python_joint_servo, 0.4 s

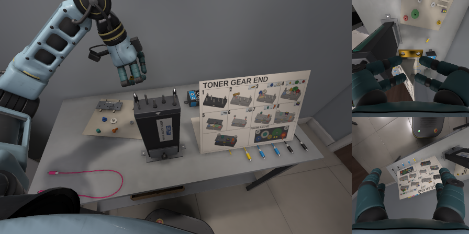R joints 159 49 -117 95 -45 114 135, 362 -249 496, 0 0 -100, 0 100 0, 112, tips 19 -66 131, 19 66 131, -19 66 131, -19 -66 131. L joints 67 53 -41 108 -89 108 69, 464 220 293, 10 -24 -96, 94 33 1, 27, tips 19 22 109, 19 -21 109, -19 -15 106, -19 16 106. Torso joints 626. Base. Camera 125 19 598, 59 15 -79, 25 -97 0
right.servo_j([2.768, 0.854, -2.043, 1.656, -0.784, 1.989, 2.357])
right.gripper.move(0.112)
right.move_thumb(0.019, -0.066, 0.131)
right.move_index(0.019, 0.066, 0.131)
right.move_middle(-0.019, 0.066, 0.131)
right.move_ring(-0.019, -0.066, 0.131)
left.servo_j([1.178, 0.926, -0.720, 1.878, -1.559, 1.887, 1.199])
left.gripper.move(0.027)
left.move_thumb(0.019, 0.022, 0.109)
left.move_index(0.019, -0.021, 0.109)
left.move_middle(-0.019, -0.015, 0.106)
left.move_ring(-0.019, 0.016, 0.106)
torso.move(0.626)
base.move(0.000, 0.000, 0.000)

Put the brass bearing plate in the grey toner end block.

right.servo_j([2.770, 0.855, -2.042, 1.655, -0.783, 1.989, 2.357])
left.servo_j([1.602, 0.881, -1.019, 1.971, -1.170, 1.956, 0.835])
left.gripper.move(0.012)
left.move_thumb(0.019, 0.018, 0.107)
left.move_index(0.019, -0.015, 0.106)
